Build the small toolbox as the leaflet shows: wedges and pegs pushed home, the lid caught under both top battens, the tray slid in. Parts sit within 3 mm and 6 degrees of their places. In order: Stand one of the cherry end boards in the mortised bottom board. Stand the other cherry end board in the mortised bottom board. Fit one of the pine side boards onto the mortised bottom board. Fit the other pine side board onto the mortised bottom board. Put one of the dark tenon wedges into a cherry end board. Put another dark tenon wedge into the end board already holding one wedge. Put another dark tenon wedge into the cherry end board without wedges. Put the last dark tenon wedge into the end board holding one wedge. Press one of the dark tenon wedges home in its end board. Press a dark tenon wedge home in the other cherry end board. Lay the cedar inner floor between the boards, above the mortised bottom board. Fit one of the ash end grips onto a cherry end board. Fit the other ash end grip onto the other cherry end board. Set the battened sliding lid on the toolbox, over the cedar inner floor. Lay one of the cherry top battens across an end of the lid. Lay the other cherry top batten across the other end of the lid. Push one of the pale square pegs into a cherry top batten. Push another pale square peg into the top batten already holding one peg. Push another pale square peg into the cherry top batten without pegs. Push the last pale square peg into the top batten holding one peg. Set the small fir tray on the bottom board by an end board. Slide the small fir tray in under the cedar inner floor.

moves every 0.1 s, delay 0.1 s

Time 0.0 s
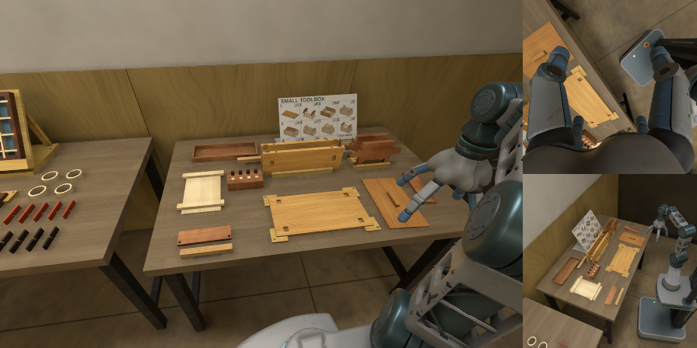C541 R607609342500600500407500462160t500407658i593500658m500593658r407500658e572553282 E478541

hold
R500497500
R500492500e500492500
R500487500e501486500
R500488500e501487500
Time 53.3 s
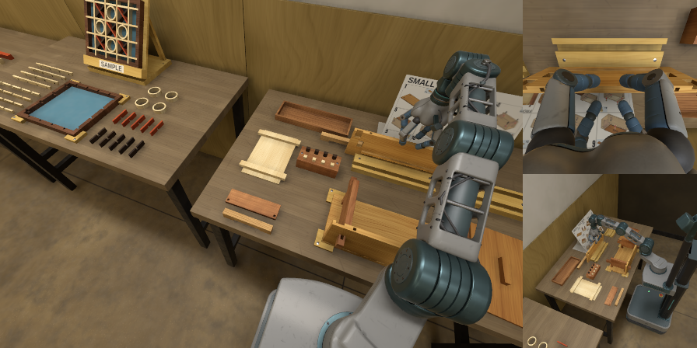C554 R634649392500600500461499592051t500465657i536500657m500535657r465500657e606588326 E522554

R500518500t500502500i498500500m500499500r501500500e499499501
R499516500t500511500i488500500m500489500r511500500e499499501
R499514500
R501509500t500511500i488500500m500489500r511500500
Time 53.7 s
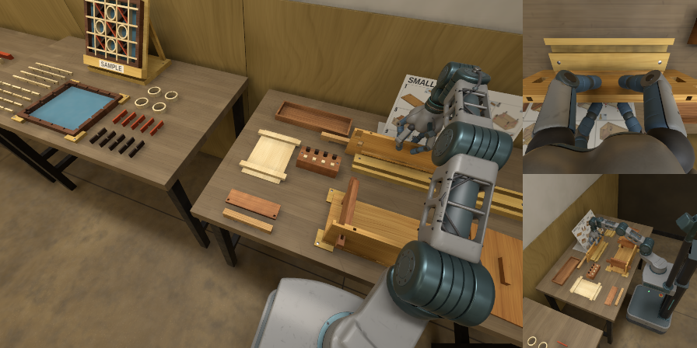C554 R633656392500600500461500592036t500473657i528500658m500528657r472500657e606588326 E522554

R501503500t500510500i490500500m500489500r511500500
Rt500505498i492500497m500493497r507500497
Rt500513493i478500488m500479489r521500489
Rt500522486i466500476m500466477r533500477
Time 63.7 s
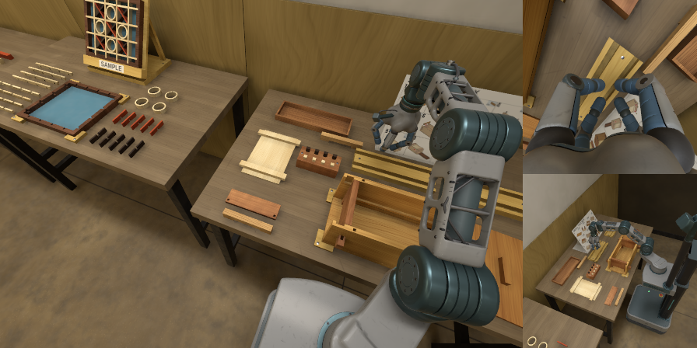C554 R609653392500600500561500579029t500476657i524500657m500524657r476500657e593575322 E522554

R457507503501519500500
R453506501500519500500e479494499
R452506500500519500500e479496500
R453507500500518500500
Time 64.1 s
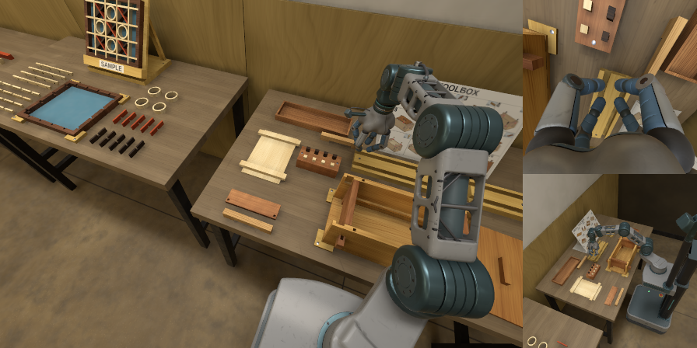C554 R589656393501600500581499559029t500476657i524500657m500524657r476500657e584573323 E522554

R455509500500517500500
R459511500500515501500
R474514499500510501500
R488515499500505500500
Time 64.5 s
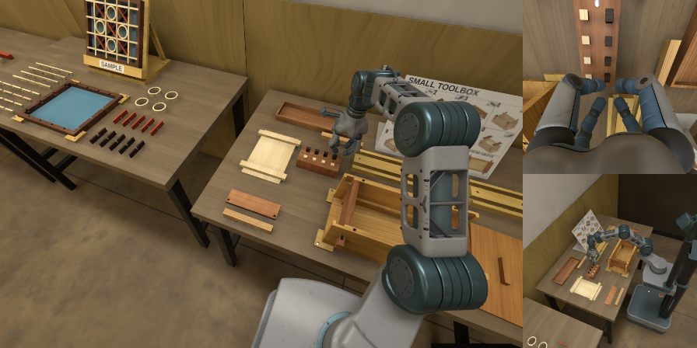C554 R573661392501600500592499540029t500476657i524500657m500524657r476500657e576572324 E522554

R497510500
R499504500
hold
hold
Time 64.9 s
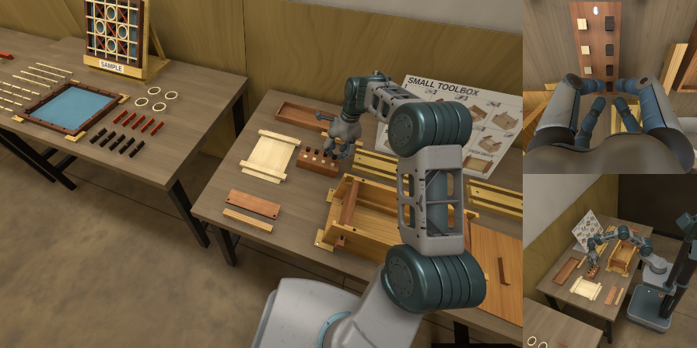C554 R572663392501600500592499539029t500476657i524500657m500524657r476500657e575573325 E522554

R501506500
R501513500500499500500t500505500i495500500m500496500r505500500
R501514500
R500511500t500505500i495500500m500496500r505500500
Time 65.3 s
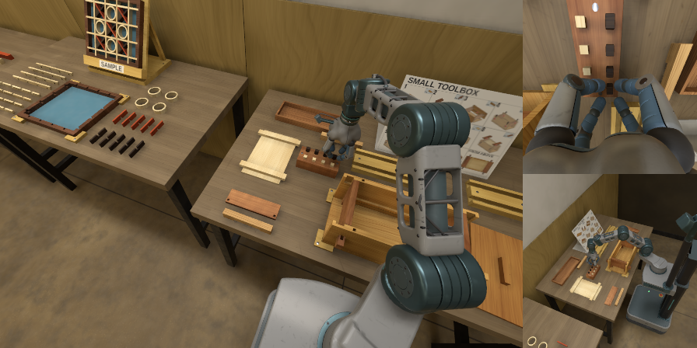C554 R572667392501600500592499540024t500479658i521500657m500522657r479500658e576574326 E522554

R500506500t500505500i495500500m500496500r505500500
Rt500504500i496500500m500496500r504500500
Rm500496500
Rt500503498i495500497m500496498r505500497
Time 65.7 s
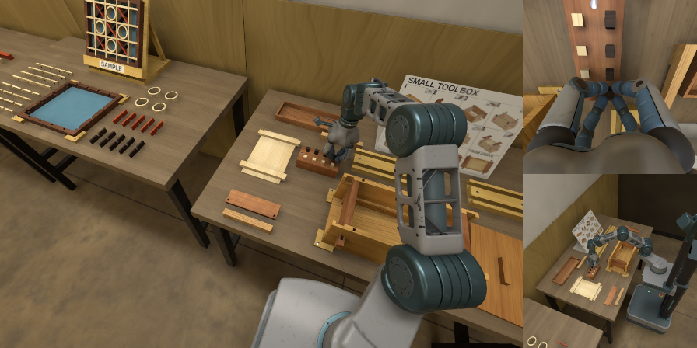C554 R572669392501600500592499540016t500483658i518500658m500519658r482500658e576575326 E522554

Rt500506496i490500494m500491495r511500494
Rt500508495i487500493m500488493r513500493
R500498500t500508496i486500493m500488493r514500493
R500488500m500488494
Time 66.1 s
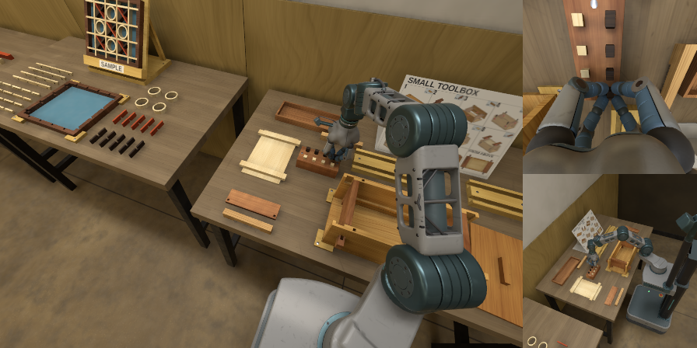C554 R572669392501600500592499540014t500484656i516500657m500517656r484500657e576575326 E522554

R500477500
R501470499m500488494
R503469498
R512472490
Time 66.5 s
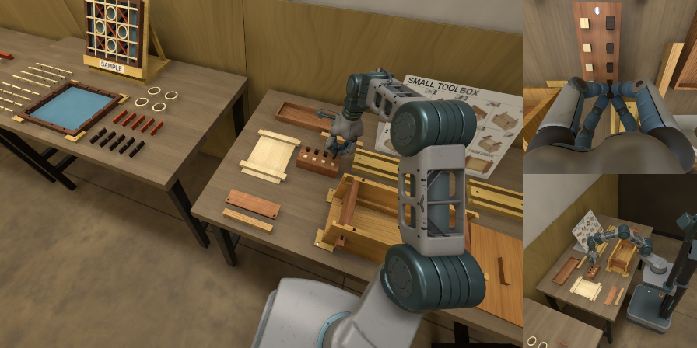C554 R573657392501600501592499540014t500484656i516500657m500517656r484500657e576570323 E522554

R524477480
R534484472e521486473
R539490469e524488471
R540493467
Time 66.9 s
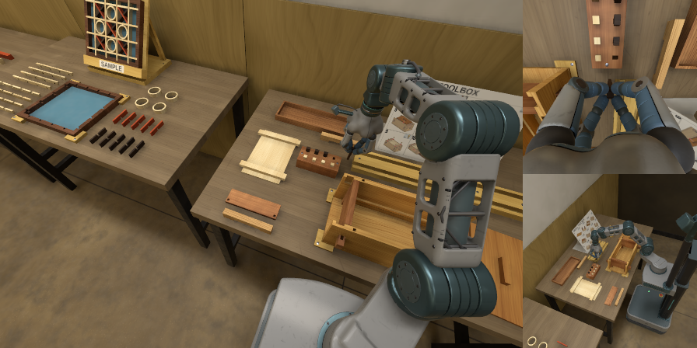C554 R586650381501600501592499540014t500484656i516500657m500517656r484500657e584564312 E522554

R540492467
R540492467
R541492467
R541493467
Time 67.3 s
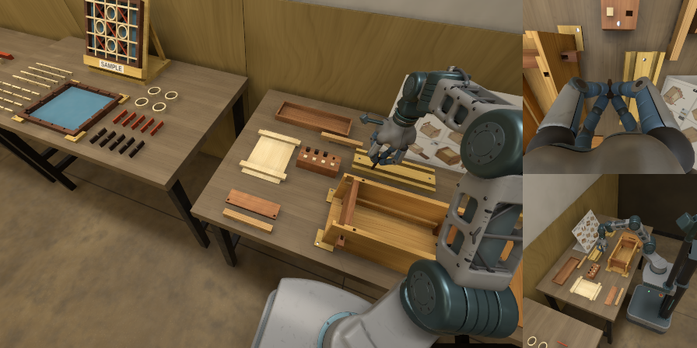C554 R603647367501600501592499540014t500484656i516500657m500517656r484500657e592559299 E522554

R541493467
R541492467
R540492467
R540492468
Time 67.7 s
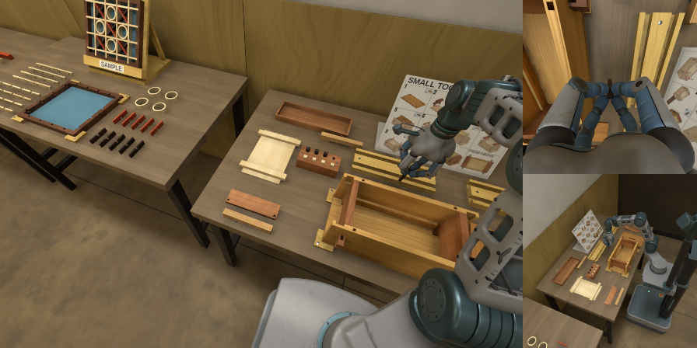C554 R623643351500600501592499540014t500484656i516500657m500517656r484500657e599555287 E522554

R541493468
R541493467500501501500e516500477
R540493467e516500477
R538494469e513500481
